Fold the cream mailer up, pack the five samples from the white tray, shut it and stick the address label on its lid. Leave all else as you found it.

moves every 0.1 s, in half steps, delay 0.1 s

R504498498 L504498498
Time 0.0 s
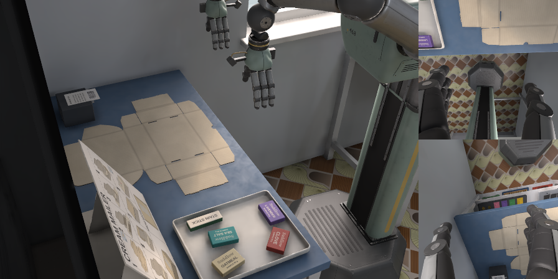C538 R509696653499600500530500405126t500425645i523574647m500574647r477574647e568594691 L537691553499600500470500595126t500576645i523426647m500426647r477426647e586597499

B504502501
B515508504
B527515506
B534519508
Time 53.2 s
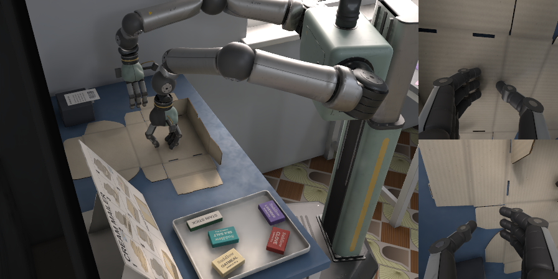C538 R438737606506598483537481409040t500470645i523528647m500528647r477528646e507653634 L464748559495600498406495467027t500523645i523479646m500478646r477481647e520646514

Lm500499502
R502500499 Lr500501500
Lm500500502
Lr500499500
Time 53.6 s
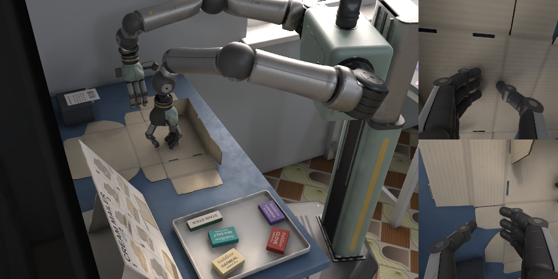C538 R438737606506598482537481409040t500470645i523528647m500528647r477528646e507653634 L465748559495600498406494467027t500523645i523479647m500478646r477482647e520646514

L502522499499500503500
Lr500498500
Lr500497500
hold
R500506500500502500500 L500500500500500500500m500501502
R499532503500508500500
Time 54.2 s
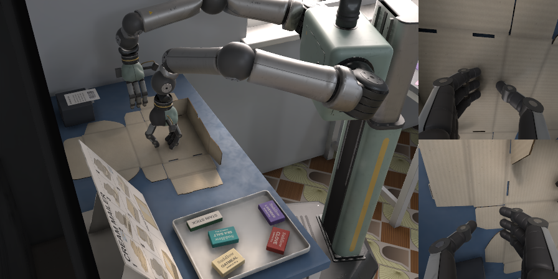C538 R438737606506598482537481409040t500470645i523528647m500528647r477528646e507653634 L464748560495600498406495468027t500523645i523478647m500478647r477480646e520646514

R499554507501510497500 Lm500501500
R504552507501508497500 Li500496501m500501499
R504536500 Li500497500
R504518500 Li500498500
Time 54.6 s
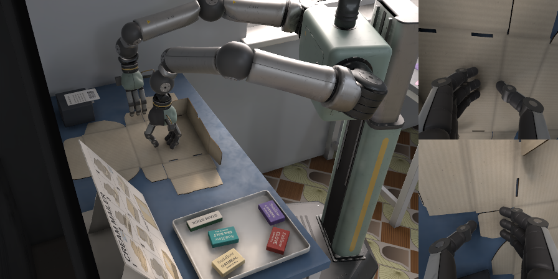C538 R437748607507598482531481407039t500471645i523528647m500528647r477528646e506659633 L464748559495600498406495468026t500523645i523474648m500479647r477479646e520645515

R505510497 Li500499500m500500499
R509508488t500499500 Li500499500
R513508477 L502502499i500500501
R513508474t500499500 Li500501500
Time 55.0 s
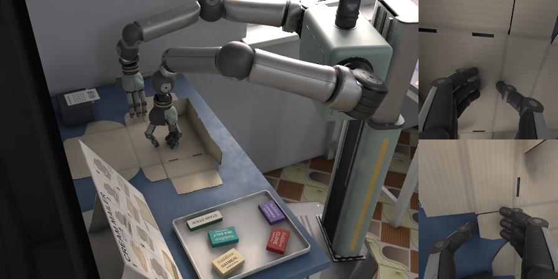C538 R437748606506598483531482407040t500470645i523528647m500528647r477528646e506659633 L464748560495600498406495468026t500523645i523475647m500479647r477479646e520645515

R513508474 Li500502500
R511508483 Li500502500
R509506488t500502500 Li500503500
R508502493t500503501 Li500503500
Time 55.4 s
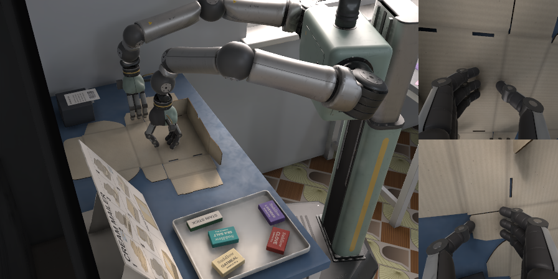C538 R438748603506598484531483407043t500467645i523528647m500528647r477528646e506659633 L464748560495600498406495468026t500523645i523476647m500479646r477479646e520646515

R508498493t500504501 Li500503500
R507496496t500504501 Li500504499
R507492496497500499500t500505500
R505488497496500500500
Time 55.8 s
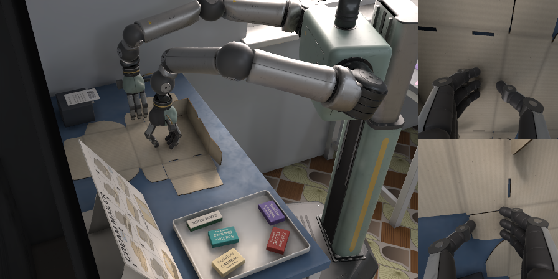C538 R438747603506598483532481407042t500469646i523528647m500528647r477528646e506658634 L464748560495600498406495468026t500523645i523479646m500479646r477479646e520646515

R505482497495500498500t500503499i500498500m500498500r500498500
R505474497495500498500t500505499m500499500r500499500 Li500499500
R506466494495500498500t500510497i500496499m500496499r500497499
R509460491492500498500t500519494i500492498m500492498r500493498
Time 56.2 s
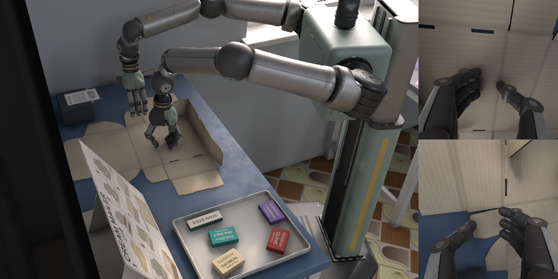C538 R439742602507597479532477408036t500473645i523526647m500527646r477527646e507656635 L464748560495600498406495468026t500523645i523479646m500479646r477479646e520645514

R508458486492500498500t500519494i500490498m500490498r500491498 Lm500499501r500499501
R511460478491500496500t500523490i500486496m500486497r500486497
R514464472491500496500t500494504i500501502m500501502r500502502
R518472465491500496500t500492505i500501502m500501502r500502502
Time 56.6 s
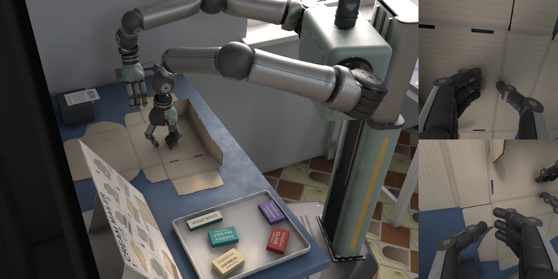C538 R440733597510596472531471410005t500493638i523515644m500515644r477516644e507652635 L464748560495600498406495468026t500523645i523479646m500479647r477479647e520645514

R518480463491500496500t500490506i500501502m500500502r500500502
R520490457489500497500t500497503i500497501r500497501 Lm500498500r500498500
R520498457489500497500t500500501m500496500
R520508457491500496500t500502500i500499500m500499500r500499500
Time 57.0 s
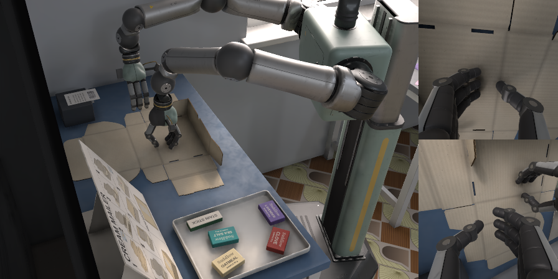C538 R443731589512593465530463412015t500483645i523516647m500516646r477517647e507652636 L464748560495600498406495468026t500523645i523479646m500479646r477479646e520645514

R520514457492500498500t500508497i500496499m500496499r500496499
R518520458492500498500t500501500i500499500m500499500r500498500 Lr500498501
R514526467492500498500t500502500i500498500r500499500
R510542481495500498500t500497502i500501501r500500501
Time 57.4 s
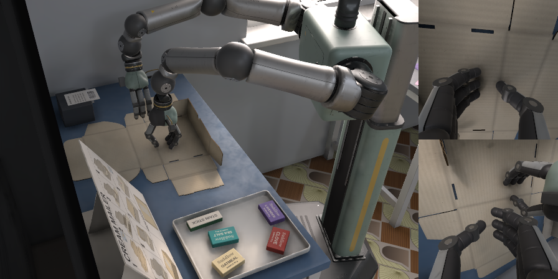C538 R446735580514590460529457414010t500486644i523514646m500514646r477515646e507657636 L464748560495600498406495468027t500523645i523479646m500478646r477479647e520645514

R506552494i500501500
R504554503 Lm500500501
R504546503t500499500r500499500
R503526501 Lm500501500
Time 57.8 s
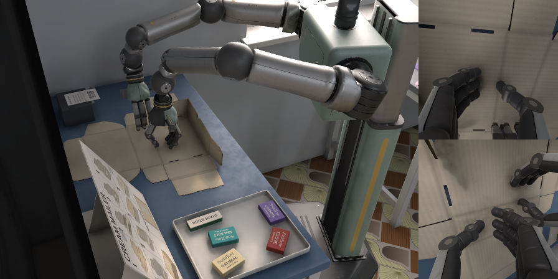C538 R446745580514590459529456415012t500484645i523515647m500514646r477515647e506662636 L464748560495600498406495468027t500523645i523479646m500478647r477479647e520645514

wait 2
R504502498t500497501
Rt500496501
R504496498t500494501i500501500m500502500r500502499 Lr500499500
R503466501505500502500t500490501i500505500m500505500r500505499
R500432509509500504500t500485501i500508500m500509500r500508500
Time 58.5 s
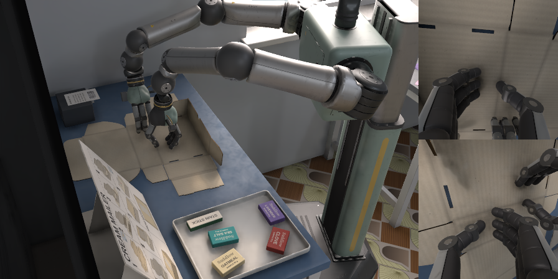C538 R446746580514590459529457415013t500484644i523515647m500515646r477515646e506662636 L464748560495600498406495468026t500523645i523479646m500479647r477478647e520645514

R495416521512500505500i500511500m500511500r500511500
R492424536513500502500i500509500m500510500r500509500
R487434551513500502500m500506500e508446477
R484448563512500505500t500502500i500499500m500499500r500500501e510450490
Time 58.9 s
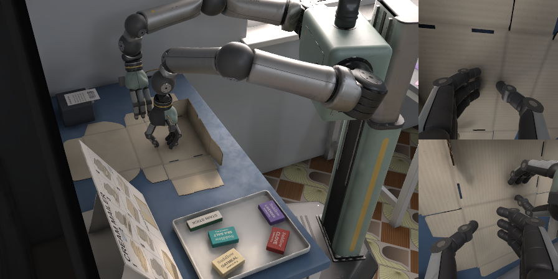C538 R444730586511594467530465411037t500471645i523526647m500526646r477526646e508650635 L464748560495600498406495468026t500523645i523479646m500479647r477478646e520645514

R489466581512500505500i500498500m500498500r500498500e509466509 Lm500499500
R497482595514500504500
R504496600514500504500r500499500 Lr500500501
R506506599514500504500
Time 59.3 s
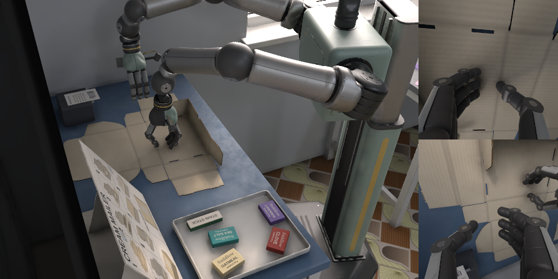C538 R442724602509596475531473409034t500473645i523525647m500525646r477525646e510644639 L464748560495600498406495468026t500523645i523479646m500479646r477478646e520646514

R509528591514500504500
R511550583514500504500
R513568577514500504500
R512568564514500504500
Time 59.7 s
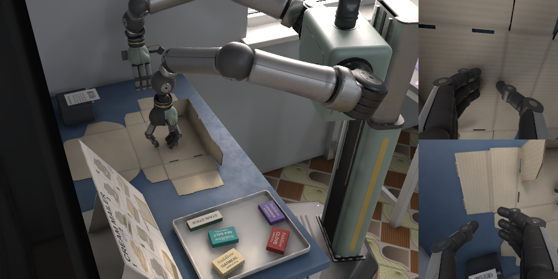C538 R443732625505599485532484407033t500474645i523524647m500525646r477525647e512646653 L464748560495600498406495468027t500523645i523479646m500478646r477479647e520645514

R509544538
R506512511504500503500
hold
hold
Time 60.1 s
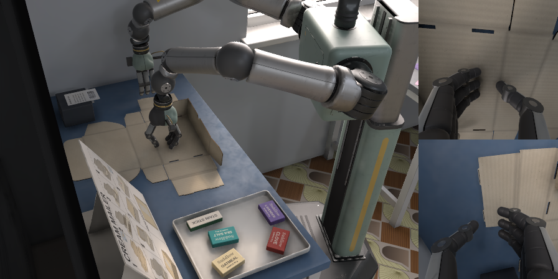C538 R444740632503599490532490406033t500474645i523524647m500525646r477525647e513648657 L464748560495600498406495468027t500523645i523479646m500478646r477479647e520645514

hold
Lr500500499
hold
R503496496
hold
Lm500501500
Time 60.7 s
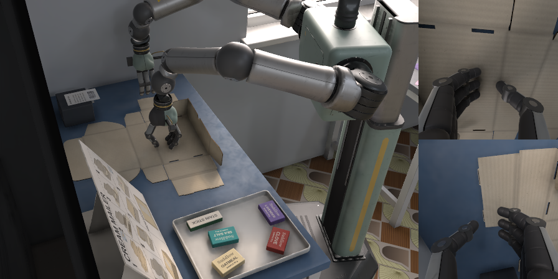C538 R444740632503599490532490406033t500474645i523524647m500525646r477525647e513648656 L464748560495600498406495468027t500523645i523479646m500478646r477479646e520646514

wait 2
R492496464497500499500t500497500i500503500m500503500r500503500 L502502499
R480496426495498498500 L502504499
R478498409494498497500i500503500 L503506496
R478504414492500498500 L503508496m500500501r500500501
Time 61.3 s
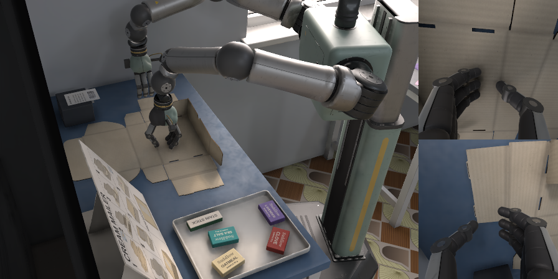C538 R441739622505599488533487406037t500472645i523527647m500527646r477527647e509650645 L464748560495600498406495468026t500523645i523479646m500479646r477479646e520646514

R482520421493498499500 Li500500501
R487536434493498499500
R494542460
R499536485 Li500499501r500499501
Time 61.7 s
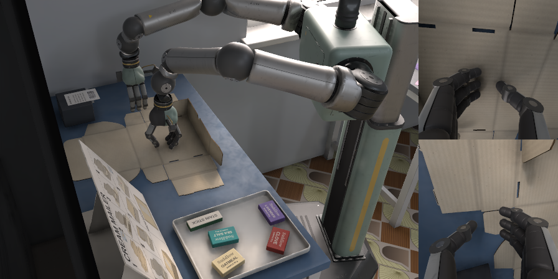C538 R437745606507598482533481408039t500471645i523528647m500528646r477528647e506658633 L464748560495600499406495468025t500523645i523480646m500480646r477480646e520646514

R502520499
R504506498t500499500 Lm500499501
R508506489
R510506481t500498500 Li500498501r500498501
